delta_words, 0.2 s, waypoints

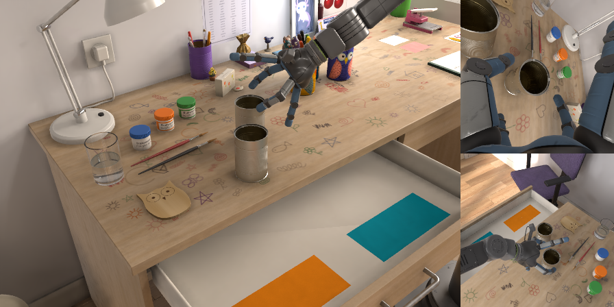R 49 499 983, -81 58 -9, -11 0 99, 101, tips 0 -59 147, 114 0 129, 0 58 147, -114 0 129. Camera 625, -2 56 83, 100 3 0

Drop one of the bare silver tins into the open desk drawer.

R left 11 down 21 near 4 tipright 1 close 19t500510500i500500500m500488500r500500500
